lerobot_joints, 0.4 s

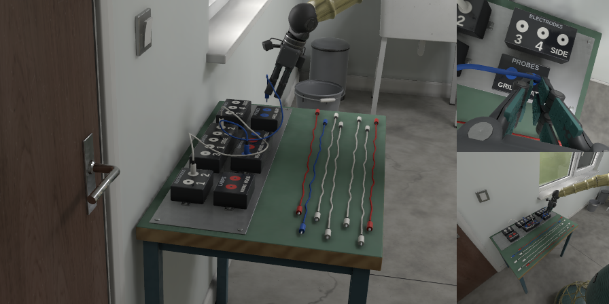R joints 139 49 24 97 -73 -50 39, 815 -472 109, 31 -4 -95, -14 -99 0, 11. Torso joints 511. Camera 845 1581 802, 5 -91 -40, -100 -6 2
{"j1.pos": 138.8, "j2.pos": 49.5, "j3.pos": 23.9, "j4.pos": 97.4, "j5.pos": -73.5, "j6.pos": -49.5, "j7.pos": 38.5, "grip.pos": 10, "t1.pos": 511.3}

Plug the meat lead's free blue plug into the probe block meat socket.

{"j1.pos": 138.0, "j2.pos": 49.4, "j3.pos": 23.7, "j4.pos": 97.5, "j5.pos": -74.1, "j6.pos": -48.7, "j7.pos": 38.9, "grip.pos": 0, "t1.pos": 512.3}
